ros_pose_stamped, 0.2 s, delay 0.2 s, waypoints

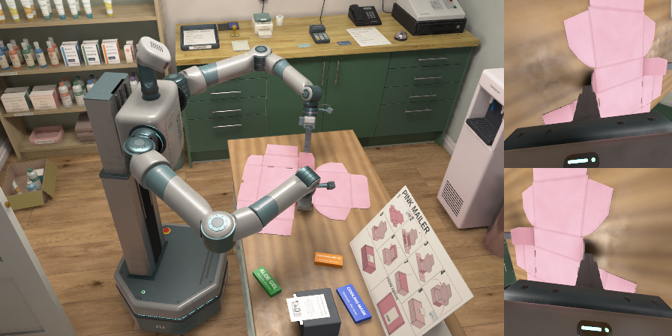R 656 -168 50, 1 45 -89, -1 -89 -45, 0. L 656 157 50, 0 -44 -90, -1 -90 44, 0. Base. Camera 622 -1347 1192, -11 77 -63, 99 13 -1
right_pose: {position: {x: 0.6559, y: -0.1682, z: 0.0496}, orientation: {x: -0.972, y: 0.005, z: -0.002, w: 0.233}}
right_gripper: {position: 0.0000}
left_pose: {position: {x: 0.6560, y: 0.1570, z: 0.0501}, orientation: {x: 0.974, y: -0.004, z: -0.002, w: 0.228}}
left_gripper: {position: 0.0000}
base: {forward: 0.0000, left: 0.0000, turn_left: 0.000}

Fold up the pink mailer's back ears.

right_pose: {position: {x: 0.6560, y: -0.0994, z: 0.0404}, orientation: {x: -0.987, y: 0.004, z: -0.002, w: 0.160}}
right_gripper: {position: 0.0004}
left_pose: {position: {x: 0.6555, y: 0.0882, z: 0.0401}, orientation: {x: 0.988, y: -0.003, z: -0.002, w: 0.156}}
base: {forward: 0.0007, left: 0.0001, turn_left: 0.001}
